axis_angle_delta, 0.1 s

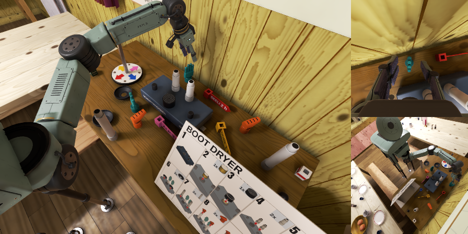R 907 127 167, 38 -10 -92, -26 -97 0, 55. Base. Camera 359 -308 647, 41 39 -82, 71 -71 2

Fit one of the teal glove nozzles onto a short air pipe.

position: 0.0 0.0 -0.6
base: 0.0 0.0 0.0
